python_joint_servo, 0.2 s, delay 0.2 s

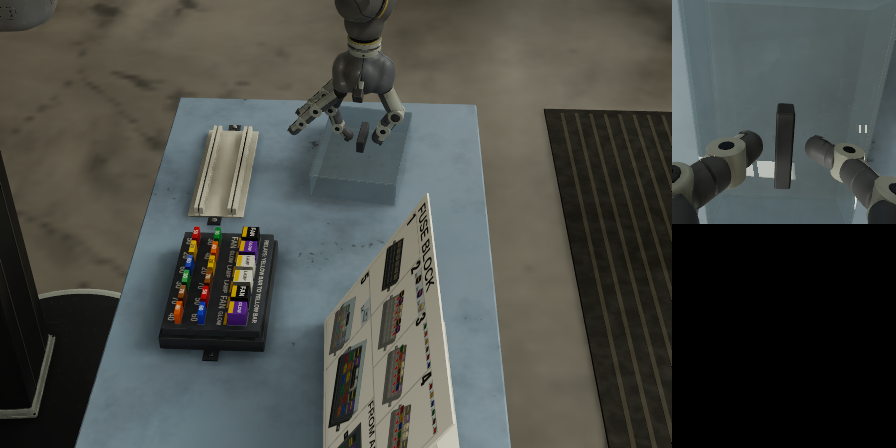R joints -25 75 -41 80 44 55 142, 682 -17 926, 0 0 -100, -97 22 0, 34, tips 0 -30 176, 30 124 157, 0 28 178, -30 122 159. Torso joints 996. Camera 574 -1607 2027, 3 77 -64, 100 -4 0
arm.servo_j([-0.429, 1.307, -0.712, 1.399, 0.767, 0.968, 2.480])
arm.gripper.move(0.034)
arm.move_thumb(0.000, -0.030, 0.176)
arm.move_index(0.030, 0.124, 0.157)
arm.move_middle(0.000, 0.028, 0.178)
arm.move_ring(-0.030, 0.122, 0.159)
torso.move(0.996)

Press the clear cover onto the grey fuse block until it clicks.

arm.servo_j([-0.430, 1.306, -0.710, 1.402, 0.771, 0.963, 2.478])
arm.gripper.move(0.026)
arm.move_thumb(0.000, -0.026, 0.176)
arm.move_middle(0.000, 0.024, 0.178)
arm.move_ring(-0.030, 0.124, 0.157)
